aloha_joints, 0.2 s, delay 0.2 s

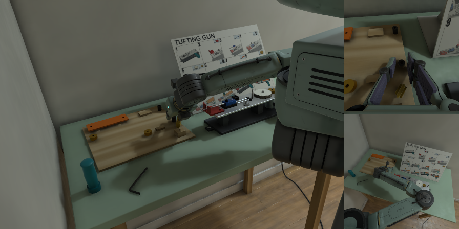R joints 69 96 -94 137 42 -81 -88, 730 -59 39, 72 -22 -66, -29 -96 0, 26. Torso joints 593. Base. Camera 58 382 457, 75 -48 -46, -58 -81 -9
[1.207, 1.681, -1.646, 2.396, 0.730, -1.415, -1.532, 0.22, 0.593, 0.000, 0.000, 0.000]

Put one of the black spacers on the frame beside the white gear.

[1.208, 1.679, -1.649, 2.394, 0.727, -1.412, -1.534, 0.00, 0.593, 0.000, 0.000, 0.000]
